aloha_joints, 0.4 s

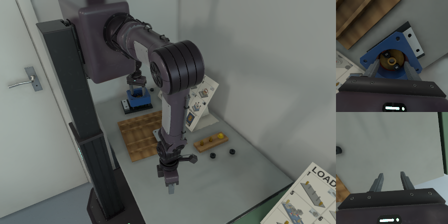R joints 40 104 -126 120 -6 -19 -72, 66 -424 836, 0 0 -100, -41 -91 0, 48. L joints -35 -1 1 120 0 -85 35, 275 230 838, 0 0 -100, -59 80 0, 70. Torso joints 853. Base. Camera -214 -849 1590, 44 66 -61, 83 -56 -2
[-0.603, -0.016, 0.023, 2.096, -0.005, -1.490, 0.613, 0.64, 0.706, 1.815, -2.192, 2.097, -0.101, -0.339, -1.258, 0.43, 0.853, 0.000, 0.000, 0.000]

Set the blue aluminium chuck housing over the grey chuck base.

[-0.600, -0.016, 0.024, 2.087, -0.007, -1.486, 0.608, 0.82, 0.706, 1.811, -2.194, 2.094, -0.098, -0.338, -1.257, 0.43, 0.854, 0.000, 0.000, 0.000]
